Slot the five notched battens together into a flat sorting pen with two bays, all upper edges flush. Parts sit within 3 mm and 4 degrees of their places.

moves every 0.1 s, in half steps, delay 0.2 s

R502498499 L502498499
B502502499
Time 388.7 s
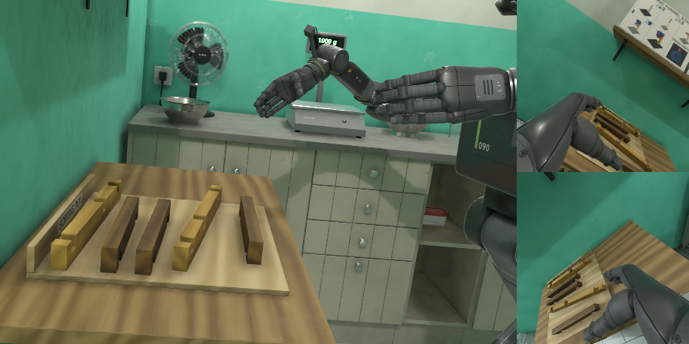C513 R514534608480542411416540538096t515488623i521606624m504606625r487607622l472604602e599536690 L555513462440534573578505562096t515512623i521394624m504394625r487393622l472396602e639569446

B506507497
B512515494
B518523491
R496498489 B524530488
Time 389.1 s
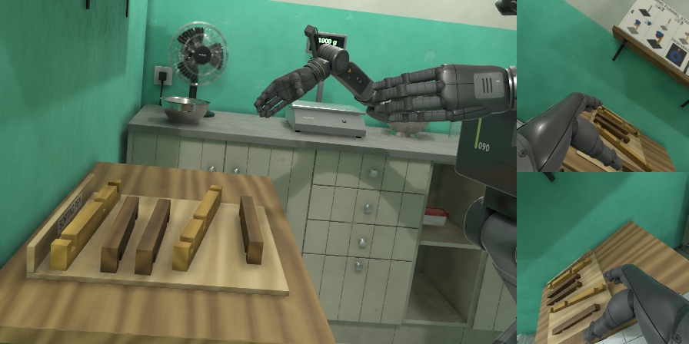C513 R514534608479541411417540538096t515488623i521606624m504606625r487607622l472604602e599536687 L553512461441534573579506561096t515512623i521394624m504394625r487393622l472396602e637569443

B530537485
B535543483
L496502497 B538547481
B542550479
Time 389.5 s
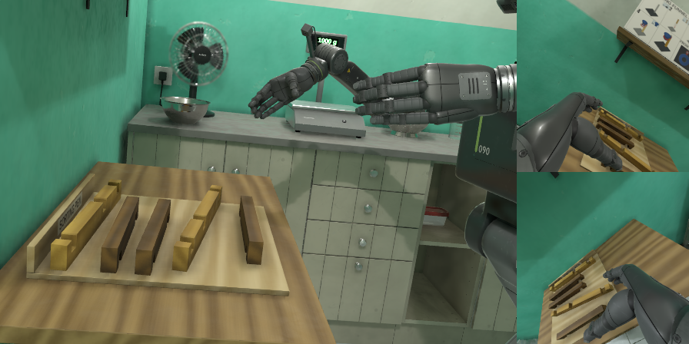C513 R510534597476542412418539541096t515488623i521606624m504606625r487607622l472604602e598535677 L544513449443534575581505559096t515512623i521394624m504394625r487393622l472396602e630569431

B544554478
B545555478
B546556477
B547556477
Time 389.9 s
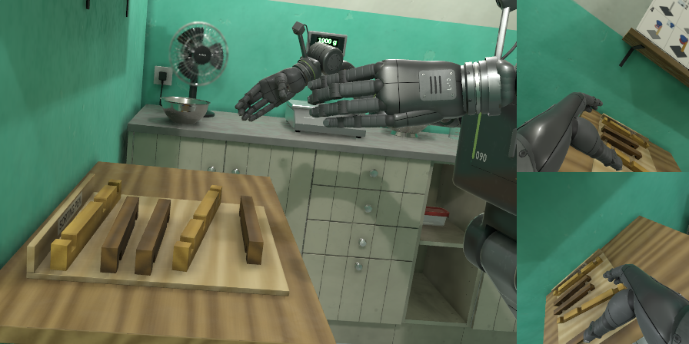C513 R500534577470542414421540547096t515488623i521606624m504606625r487607622l472604602e594536649 L525513428448534579584505553096t515512623i521394624m504394625r487393622l472396602e607569402

B546555477
B543553479
B541550480
B537546482
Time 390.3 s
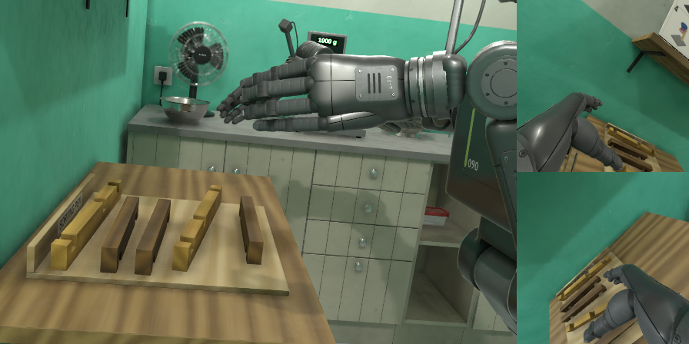C513 R490534559465542416424540552096t515488623i521606624m504606625r487607622l472604602e588536626 L505514409454534582588505548096t515512623i521394624m504394625r487393622l472396602e586569378

B533540484
B528534486
B523528488
B516520491
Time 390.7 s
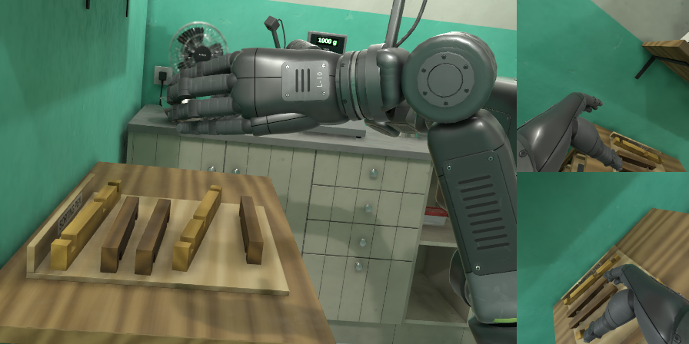C513 R482534546461542418427540555096t515488623i521606624m504606625r487607622l472604602e583536608 L489514395458534584590505543096t515512623i521394624m504394625r487393622l472396602e569569361

B510513495
hold
hold
hold
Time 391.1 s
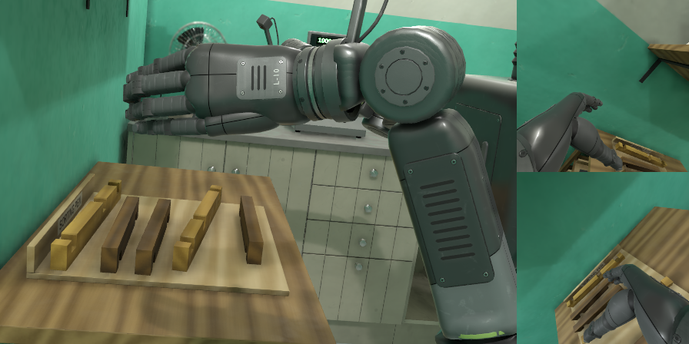C513 R479534542460542419428540557096t515488623i521606624m504606625r487607622l472604602e581536602 L484514391459534585591505542096t515512623i521394624m504394625r487393622l472396602e563569355

hold
hold
hold
hold
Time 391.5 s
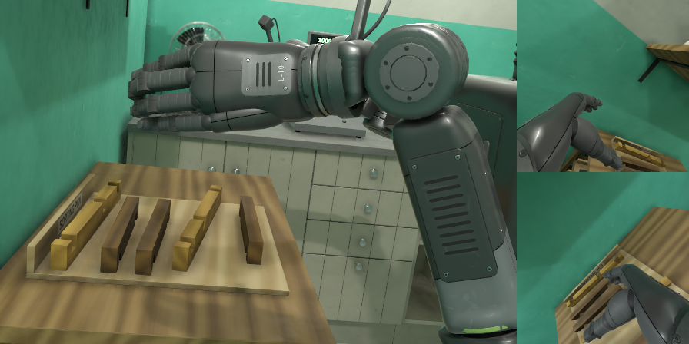C513 R480534543460542419428540556096t515488623i521606624m504606625r487607622l472604602e581536602 L485513392459534585591505542096t515512623i521394624m504394625r487393622l472396602e563569355

hold
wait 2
Rr500499500
Ri501500500m501500500r500480501l501492504
Ri502500500m502500500r501448487l503463506
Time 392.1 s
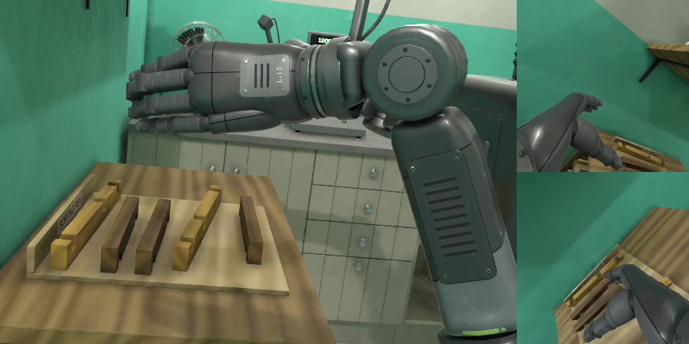C513 R480534543460542419428540556096t515488623i521606624m504606625r487607622l472604602e581536602 L484513391459534585591505542096t515512623i521394624m504394625r487393622l472396602e563569355

Ri502500500r502437457l507439486
Rr502458447l506447460
Rr502486461l505473456
Rr501499487l501496474
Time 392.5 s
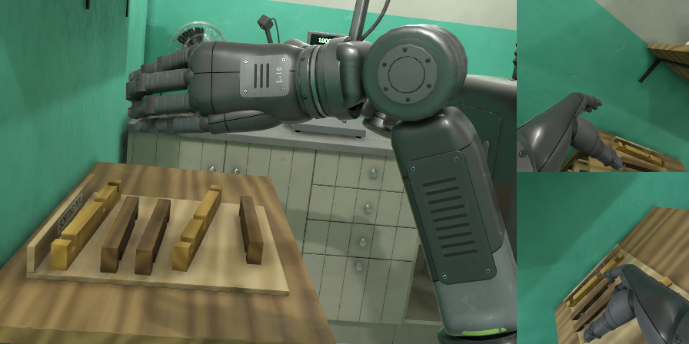C513 R480534543460542419428540556096t515488623i523605624m506606625r489544594l476552600e581536602 L484513391459534585591505542096t515512623i521394624m504394625r487393622l472396602e563569355

Rr500500498l500500491
Rt500502501i501494501m500497500r500500497l500501494
R505504497503496501500t500508501i500489501m500492500l500500496
R513508495507490501500t500511501i500486501m500488500
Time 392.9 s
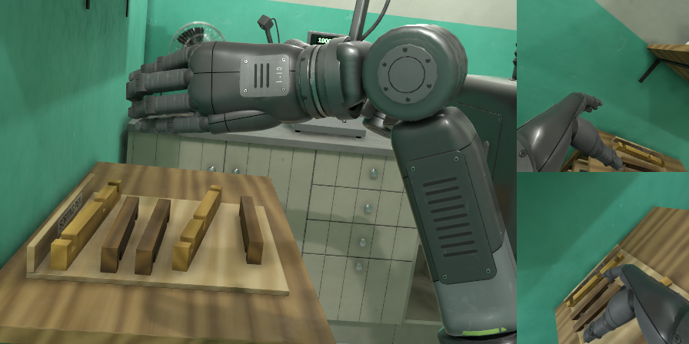C513 R480534543460542419428540556096t515488623i523605624m506606625r490540570l479539563e581536602 L484513391459534585591505542096t515512623i521394624m504394625r487393622l472396602e563569355

R523516492513484502500t500512501i500488500m500488500
R528522489515478503500t500512500i500489500m500488500
R535530485518474504500t500512500i500489500m500488500
R539532483523470503500t500512500i500489500m501488500
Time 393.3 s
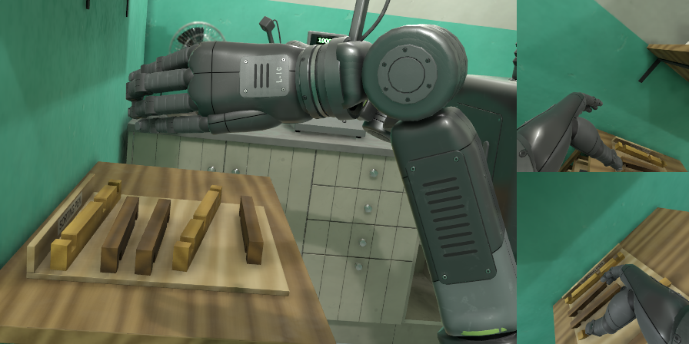C513 R483536542465546418423536553076t515500625i523589626m506593625r490540566l479539560e582541601 L484513391459534585591505542096t515512623i521394624m504394625r487393622l472396602e563569355

R543534483525468504500t500512500i500488500m501488500
R545534482525466504500t500511500i500495500m500488500
R544534480523466503500t500510500i500494500m500495500
R542534481523466503500t500502500m500495500
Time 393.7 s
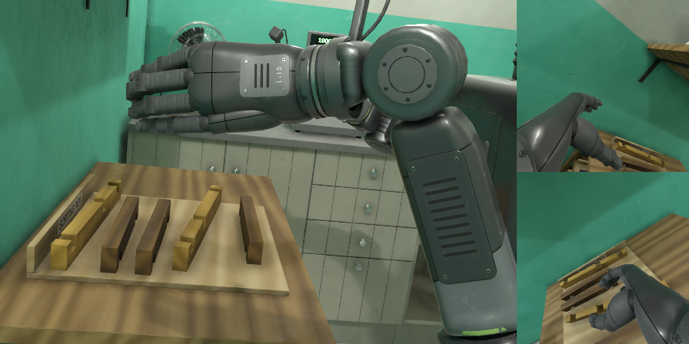C513 R491543539480557421413527541046t515515625i523575626m507578625r490540566l479539560e584548599 L484513391459534585591505542096t515512623i521394624m504394625r487393622l472396602e563569355

R542534481524466502500t500503500
R542534481525466504500t500505499i500497499m500495499r500500499l500500499
R544536480525466504500t500502500i501500500m500499500l501500500
R544536480523468503500i500501500l501500500
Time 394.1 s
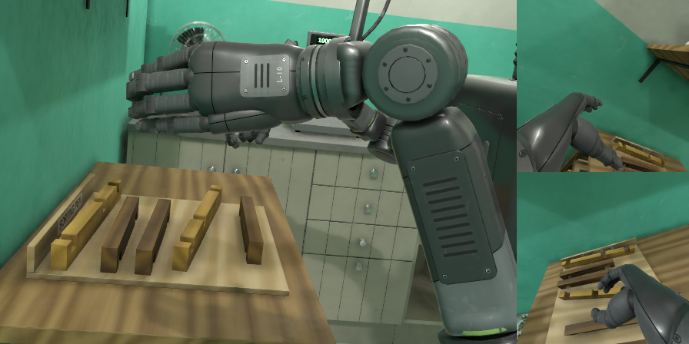C513 R500551536496569428405519524035t515521625i523571626m507571625r490540566l479539560e586551599 L484513391459534585591505542096t515512623i521394624m504394625r487393622l472396602e563569355

R544536480523468503500i500501500
R544536480523468503500
R544542480525466504500
R544550480523468503500
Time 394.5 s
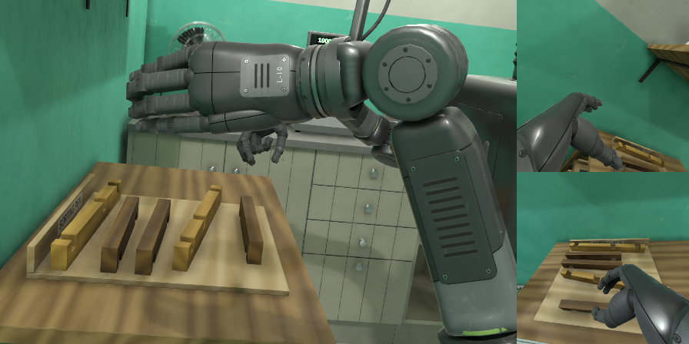C513 R507557533507578438401515508033t515523624i524571625m507570625r490540566l479539560e588553598 L484513391459534585591505542096t515512623i521394624m504394625r487393622l472396602e563569355

R534562483518474504500
R524568489513482502500
R512560493507490501500
R505544497
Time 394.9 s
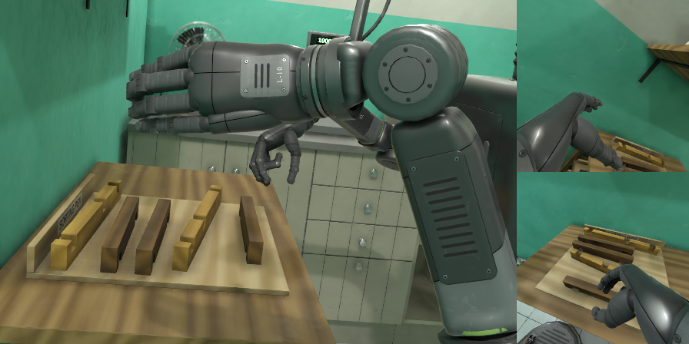C513 R516569530516587454401512488033t515523625i524570625m507571625r490540566l479539560e592557596 L484513391459534585591505542096t515512623i521394624m504394625r487393622l472396602e563569355

R501522497
R500508500
hold
hold
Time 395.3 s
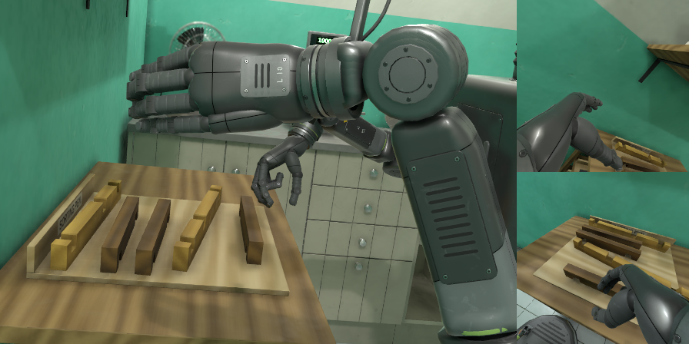C513 R518577529518588456402512486033t515523625i524570625m507571625r490540566l479539560e595559595 L484513391459534585591505542096t515512623i521394624m504394625r487393622l472396602e563569355

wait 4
R497516499
R497534499503500501500
R500538500
R500528500
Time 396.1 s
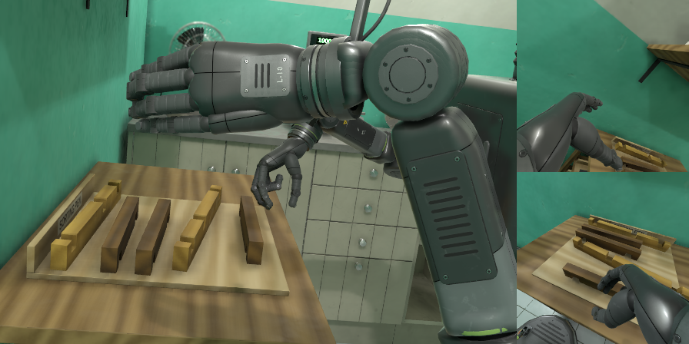C513 R517579529518588456402512486033t515523625i524570625m507571625r490540566l479539560e595559595 L484513391459534585591505542096t515512623i521394624m504394625r487393622l472396602e563569355

R497516499
R493508499
R483502498
R472500500
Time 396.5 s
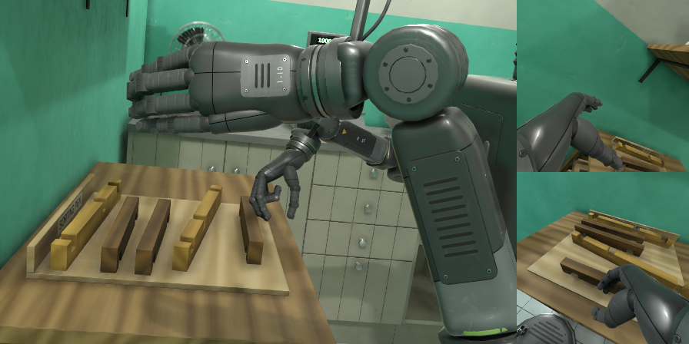C513 R517584529517589457402512486033t515523625i524570625m507571625r490540566l479539560e596562594 L485513391459534585591505542096t515512623i521394624m504394625r487393622l472396602e563569355

R466500496
R462500498
R462500498m500504501
R464500497m499505501
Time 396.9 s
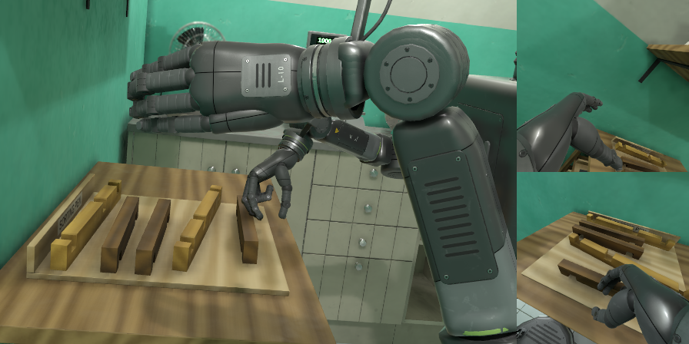C513 R511584529517589457402512486031t515523625i524570625m507567624r490540566l479539560e590559595 L485513391459534585591505542096t515512623i521394624m504394625r487393622l472396602e563569355

R476502498m499507502
R487500498
R497496499m500506502
R502490499m500506501
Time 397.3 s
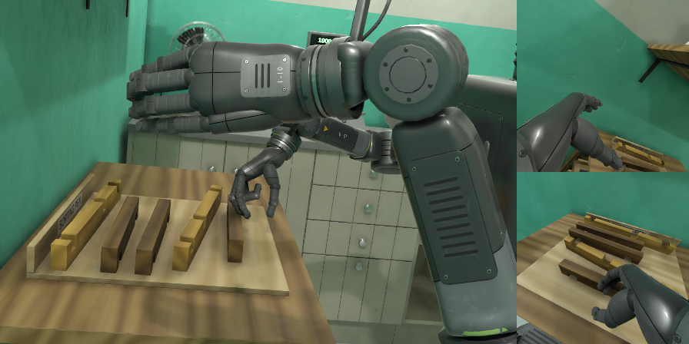C513 R507584529517589457402512486032t515523625i524570625m506568624r490540566l479539560e586558596 L484513391459534585591505542096t515512623i521394624m504394625r487393622l472396602e563569355

R503482501
R500478500m500499500
R488476500498502501500m500497500
R473478501500506504500
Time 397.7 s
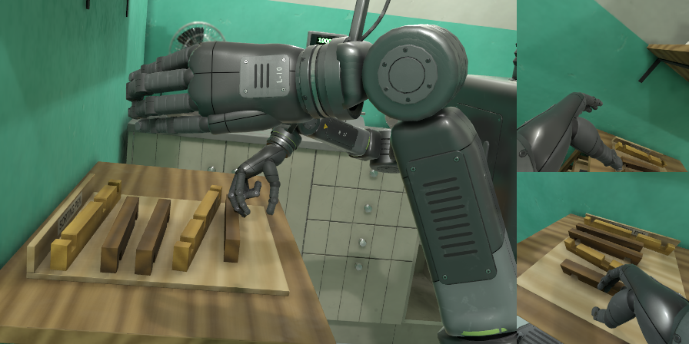C513 R507581529517589457402512486035t515523625i524570625m506574626r490540566l479539560e585557596 L484513391459534585591505542096t515512623i521394624m504394625r487393622l472396602e563569355

R450482505501510506500m500498499
R432488506503514510500
R419494507503518510500
R414498507504520511500
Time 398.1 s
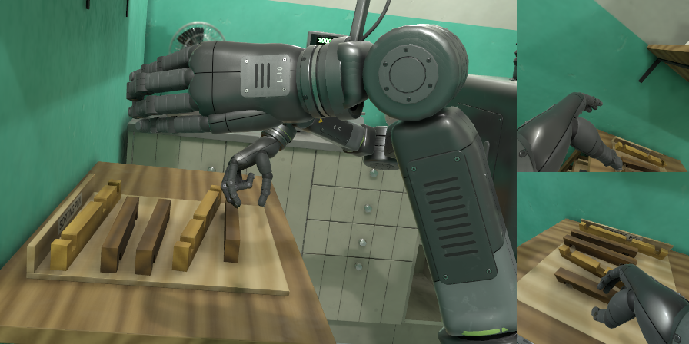C513 R498578529511589457401509492033t515523625i524570625m506571625r490540566l479539560e579556596 L484513391459534585591505542096t515512623i521394624m504394625r487393622l472396602e563569355

R420502508504518511500
R434506505503516510500
R454512503502512508500
R473514501
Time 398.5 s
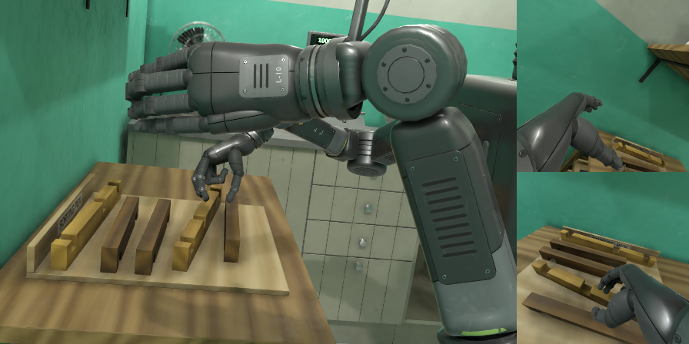C513 R482579531500591458400502503033t515523625i524570625m506571625r490540566l479539560e570560591 L484513391459534585591505542096t515512623i521394624m504394625r487393622l472396602e563569355

R489510501
R497502502501502502500
hold
R502498499
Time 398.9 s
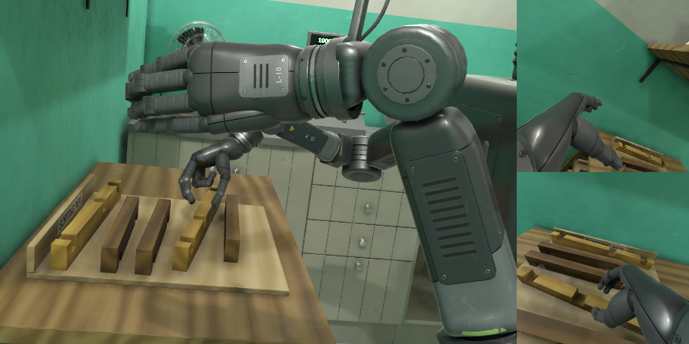C513 R478581531497591459400500506033t515523625i524570625m506571625r490540566l479539560e568562589 L484513391459534585591505542096t515512623i521394624m504394625r487393622l472396602e563569355

hold
R502510499
R503528501e510514494
R503542501e515520494
R503542501e513518495
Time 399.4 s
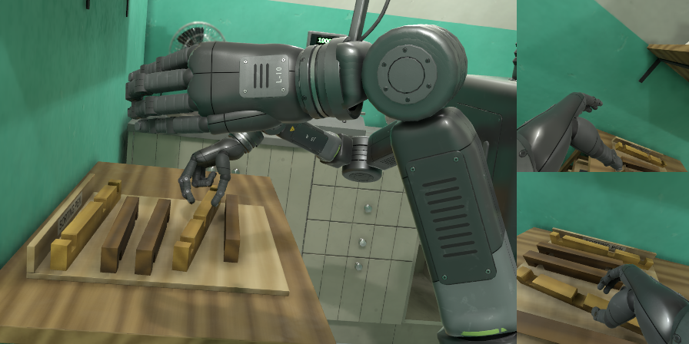C513 R478582531497591459400500507033t515523625i524570625m506571625r490540566l479539560e569563589 L484513391459534585591505542096t515512623i521394624m504394625r487393622l472396602e563569355

R502530499e510512497
hold
R500502500
hold
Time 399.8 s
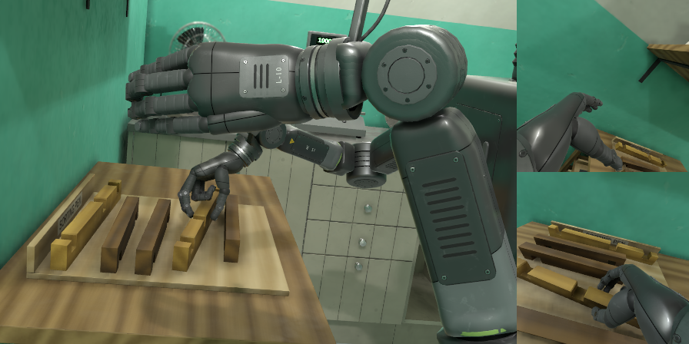C513 R479589531497591459400500507033t515523625i524570625m506571625r490540566l479539560e571566588 L484513391459534585591505542096t515512623i521394624m504394625r487393622l472396602e563569355

hold
Rt500503500i500498500m500498500
Rt500505500i500496500m500496500
Rt500505500m500496500
Rt500505500i500496500m500496500
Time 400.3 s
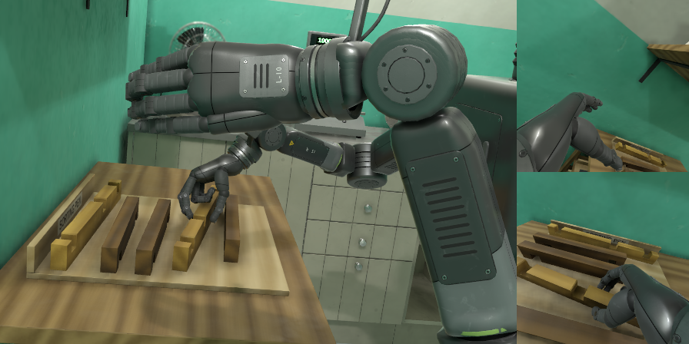C513 R479590531497591459400500507031t515524625i524569625m506570625r490540566l479539560e571566588 L484513391459534585591505542096t515512623i521394624m504394625r487393622l472396602e563569355

Rt500505500i500496500m500496500
Rt500500499i500498500m500496500
Rt500506498m500498499
Rt501517495i499494498m500494497r500501498l500500498
Rt502527491i498489497m500490496r500500497l500500497
Rt503527490i498488496m500489495r500500497
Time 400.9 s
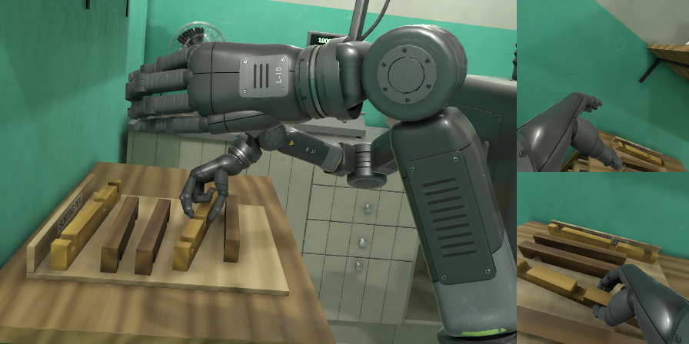C513 R479590531497591459400500507022t515528624i524565625m506565625r490540565l479539559e571566588 L484513391459534585591505542096t515512623i521394624m504394625r487393622l472396602e563569355

R502494499i498487496m499488495r500500497l501500497
R502482499m499487495r500500497
R500466500t503525491r500500497l501501498
R501444502r500500497l500500498
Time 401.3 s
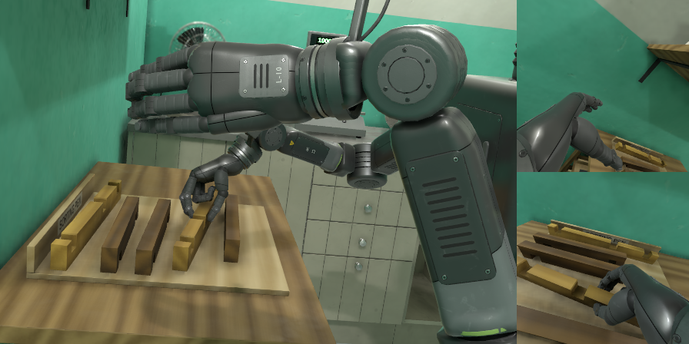C513 R479589531497591459400500507020t515530624i523566625m506565625r490540561l479539555e571566588 L484513391459534585591505542096t515512623i521394624m504394625r487393622l472396602e563569355

R505430502500498500500
R526428497500496500500r500501497l500500498
R550438495500494500500e517468522
R577462494499490498500e547466531
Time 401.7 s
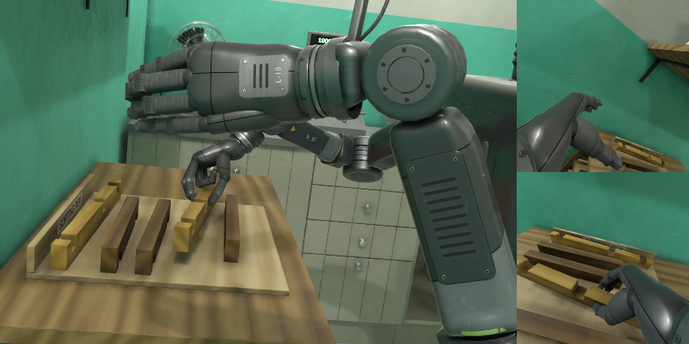C513 R480577531497591459400500506020t515530624i523566625m506565625r491540558l479539553e568561590 L484513391459534585591505542096t515512623i521394624m504394625r487393622l472396602e563569355

R593482494499488498500t502525491r499501499l500501499e570464534
R603494492500486500500e584470531
R601500491500486500500e582494516
R591516490500486500500r500502499l500501499
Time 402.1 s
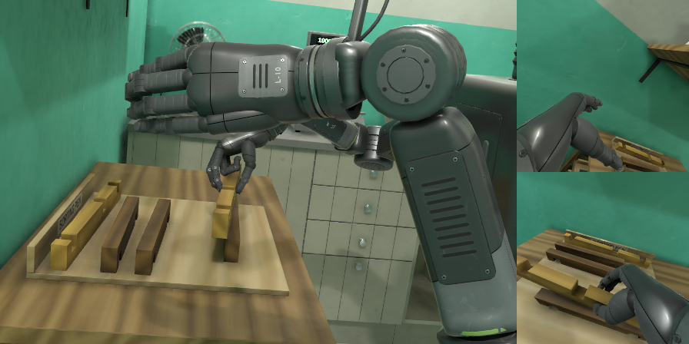C513 R497573530500591459400500499020t515530624i523565625m506565625r490541557l479540552e580555596 L484513391459534585591505542096t515512623i521394624m504394625r487393622l472396602e563569355

R578534493499490498500
R548552496500494500500
R521560500
R502552499
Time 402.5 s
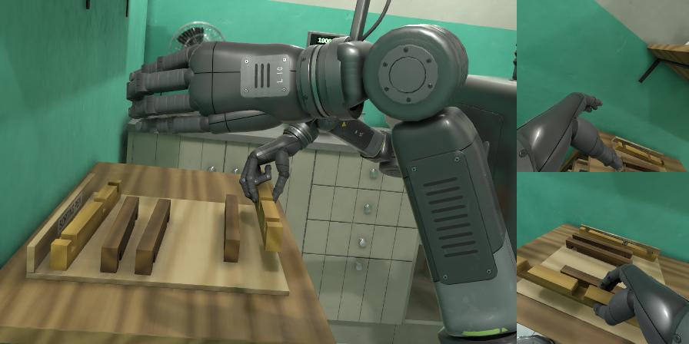C513 R512579529503591459400500492020t515530624i523565625m506565625r490543556l478541551e595561594 L484513391459534585591505542096t515512623i521394624m504394625r487393622l472396602e563569355

R500538500
R500520500
hold
hold
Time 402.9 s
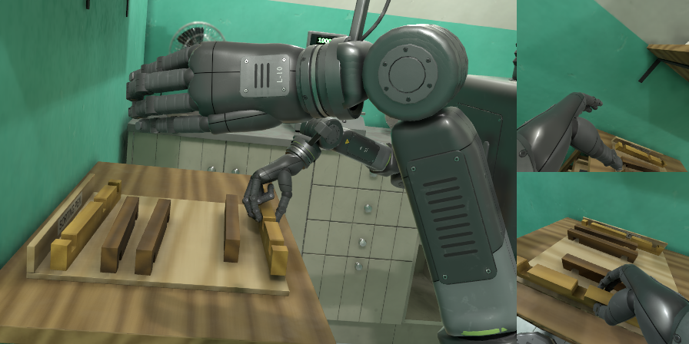C513 R512587529503591459400500492020t515530624i523565625m506565625r490543556l478541551e599565592 L484513391459534585591505542096t515512623i521394624m504394625r487393622l472396602e563569355

hold
Rl501498502
hold
hold
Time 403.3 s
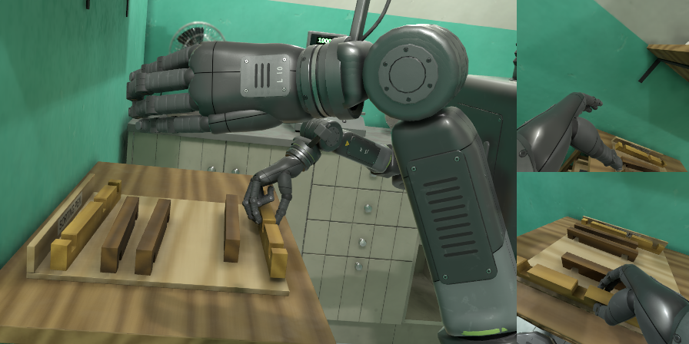C513 R512587529503591459400500492020t515530624i523565625m506565625r490543556l479540552e599565592 L484513391459534585591505542096t515512623i521394624m504394625r487393622l472396602e563569355

Rl501498502
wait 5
R499502498
R499504498
R499506498
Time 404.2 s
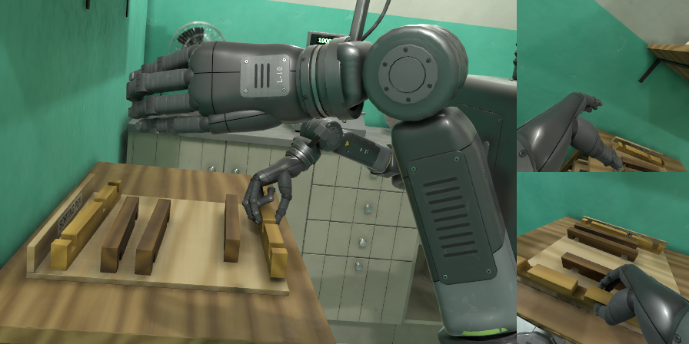C513 R512587529503591459400500492020t515530624i523565625m506565625r490543556l479538554e599565592 L484513391459534585591505542096t515512623i521394624m504394625r487393622l472396602e563569355

R499506498
R500506500
R500506500
R500504500501500502500
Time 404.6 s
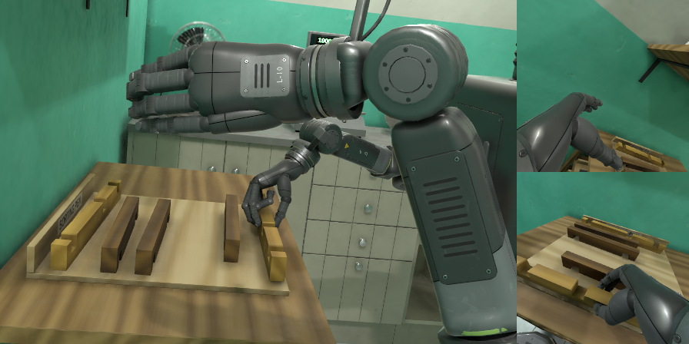C513 R512589529503591459400500492020t515530624i523565625m506565625r490543556l479538554e599566592 L484513391459534585591505542096t515512623i521394624m504394625r487393622l472396602e563569355

hold
hold
Rt502519494i499490497m500490496
Rt500507498i500497499m500497499
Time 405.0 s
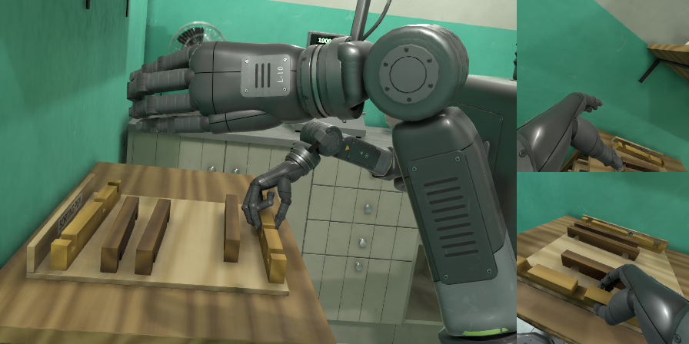C513 R512590529502591459400499492022t515529624i523566625m506566625r490543556l479538554e600566591 L485513391459534585591505542096t515512623i521394624m504394625r487393622l472396602e563569355

Rt500499500i500501500m500501500
Rt500499500
Rt500499500i500502500m500502500
Rt500498500i500502500m500502500
R500500500t500496500i500504500m500504500
hold
Rt500497500i500501500m500502500r500498503l500500502
Rr500497504
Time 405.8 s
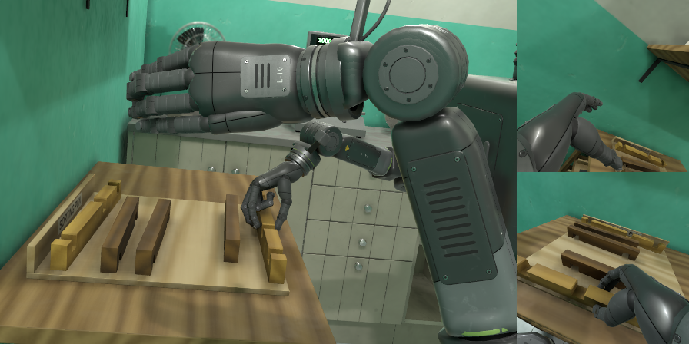C513 R512590529503591459400499492030t515525624i523570625m506570625r490543556l479538554e600566591 L484513391459534585591505542096t515512623i521394624m504394625r487393622l472396602e563569355

Rr500498506l500501504
R499496498i501500500
R497490499l500500502
R497474499i500501500r500500502l500500502
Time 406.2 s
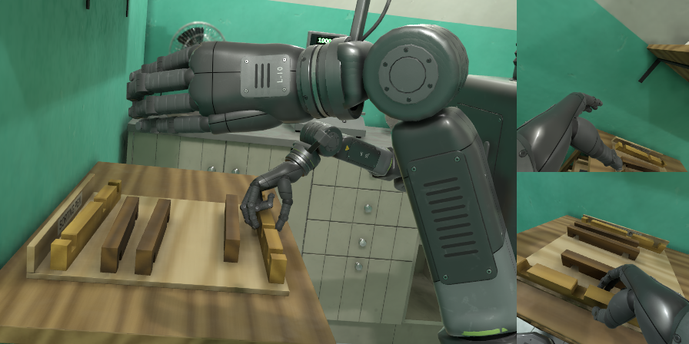C513 R512590529503591459400499492032t515523624i523570625m506571625r490540561l479538557e600566591 L484513391459534585591505542096t515512623i521394624m504394625r487393622l472396602e563569355

R497456499r500500502
R483442494501500502500r500500502
R460440486503502505500r500500502l500501501
R431456475506504510500e410472512
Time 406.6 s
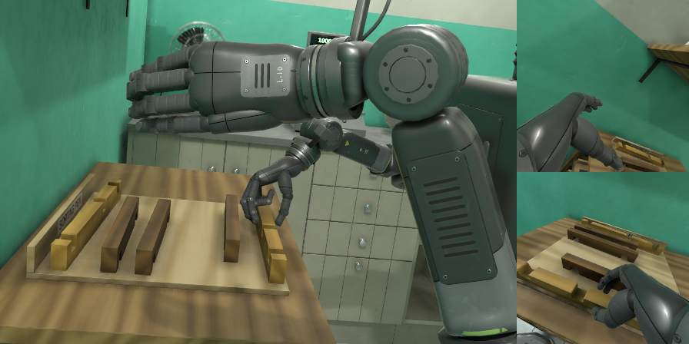C513 R512584528502591459400499492033t515523624i524571625m506571625r490540564l478538559e596563593 L484513391459534585591505542096t515512623i521394624m504394625r487393622l472396602e563569355

R409478469508506514500e399496492
R397494464507506517500e396528467
R394498463507508517500e400550448
R395498460507508517500e404556435
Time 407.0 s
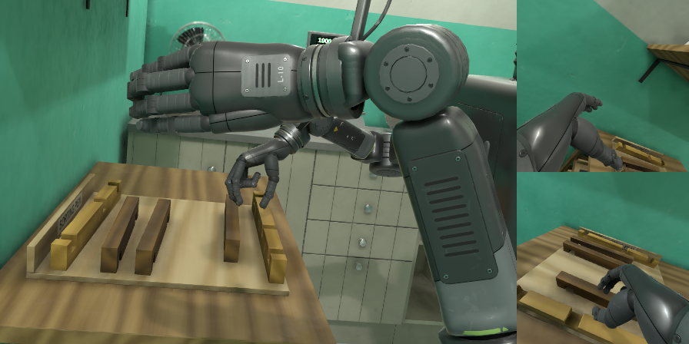C513 R498577524495593463400493494033t515523624i523571625m506571625r490540566l478539560e578561593 L484513391459534585591505542096t515512623i521394624m504394625r487393622l472396602e563569355

R397498459509508516500e409548432
R397498459510506517500e414540429
R398500461510506517500e421532430
R398500461510508517500e428526428
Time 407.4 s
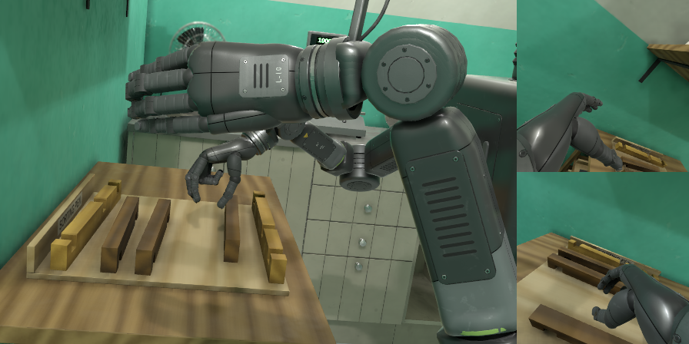C513 R477577517484594468402483498033t515523624i523571625m506571625r490540566l478539560e560570581 L484513391459534585591505542096t515512623i521394624m504394625r487393622l472396602e563569355

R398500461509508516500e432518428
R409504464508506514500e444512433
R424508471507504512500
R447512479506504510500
